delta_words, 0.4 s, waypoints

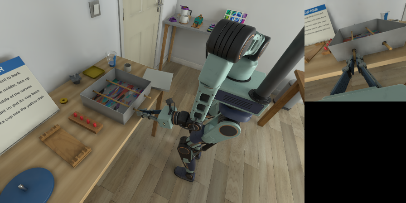R -1 603 523, -84 36 41, 44 -2 90, 8. Base. Camera 641, 7 70 71, 100 -9 0

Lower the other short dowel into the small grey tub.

R left 3 away 2 close 8
